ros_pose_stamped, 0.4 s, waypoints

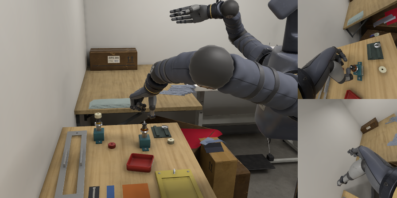R 462 -292 462, 91 37 -17, 37 -93 -4, 96, tips 15 -12 123, 21 106 124, 4 106 125, -13 107 122, -28 104 102. L 531 49 118, 2 -3 -100, -71 70 -4, 13, tips 17 -26 106, 18 -65 107, 6 -44 73, -10 -40 66, -21 -39 59. Base. Camera 345 1055 545, 16 -93 -33, -98 -17 1
right_pose: {position: {x: 0.4623, y: -0.2919, z: 0.4617}, orientation: {x: -0.755, y: -0.129, z: -0.629, w: 0.137}}
right_gripper: {position: 0.0960}
right_thumb: {thumb_x: 0.0149, thumb_y: -0.0120, thumb_z: 0.1231}
right_index: {index_x: 0.0211, index_y: 0.1056, index_z: 0.1242}
right_middle: {middle_x: 0.0039, middle_y: 0.1063, middle_z: 0.1253}
right_ring: {ring_x: -0.0126, ring_y: 0.1067, ring_z: 0.1216}
right_little: {little_x: -0.0282, little_y: 0.1044, little_z: 0.1022}
left_pose: {position: {x: 0.5306, y: 0.0491, z: 0.1184}, orientation: {x: -0.385, y: 0.923, z: -0.018, w: 0.006}}
left_gripper: {position: 0.0131}
left_thumb: {thumb_x: 0.0169, thumb_y: -0.0263, thumb_z: 0.1061}
left_index: {index_x: 0.0175, index_y: -0.0653, index_z: 0.1072}
left_middle: {middle_x: 0.0062, middle_y: -0.0436, middle_z: 0.0734}
left_ring: {ring_x: -0.0097, ring_y: -0.0402, ring_z: 0.0655}
left_little: {little_x: -0.0209, little_y: -0.0393, little_z: 0.0590}
base: {forward: 0.0000, left: 0.0000, turn_left: 0.000}

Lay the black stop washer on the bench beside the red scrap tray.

right_pose: {position: {x: 0.4624, y: -0.2918, z: 0.4617}, orientation: {x: -0.754, y: -0.129, z: -0.629, w: 0.137}}
left_pose: {position: {x: 0.5351, y: 0.0507, z: 0.0830}, orientation: {x: -0.352, y: 0.936, z: -0.020, w: 0.008}}
left_gripper: {position: 0.0143}
left_thumb: {thumb_x: 0.0167, thumb_y: -0.0258, thumb_z: 0.1059}
left_index: {index_x: 0.0173, index_y: -0.0671, index_z: 0.1075}
left_middle: {middle_x: 0.0061, middle_y: -0.0437, middle_z: 0.0745}
left_ring: {ring_x: -0.0097, ring_y: -0.0403, ring_z: 0.0665}
left_little: {little_x: -0.0208, little_y: -0.0388, little_z: 0.0595}
base: {forward: -0.0001, left: 0.0000, turn_left: 0.000}
